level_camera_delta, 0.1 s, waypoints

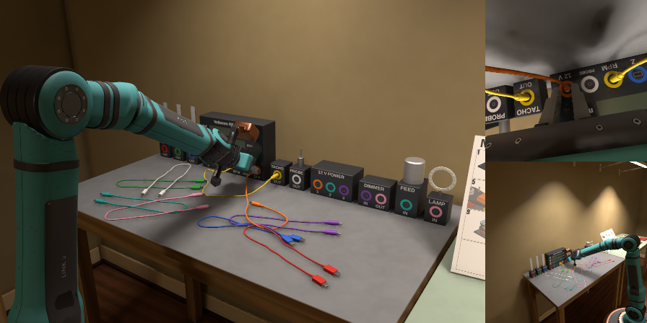R 12 514 1352, 49 57 66, -80 0 60, 19. Camera 561, -1 34 94, 100 3 0

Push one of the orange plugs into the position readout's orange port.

R500500500499500500481
